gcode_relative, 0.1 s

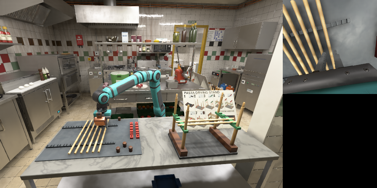R 333 -667 64, 0 0 -100, 34 94 0, 23. Base. Camera 1146 -753 589, -85 40 -34, 42 91 0

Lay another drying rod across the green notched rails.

G91 G1 X0.0 Y0.0 Z-7.8
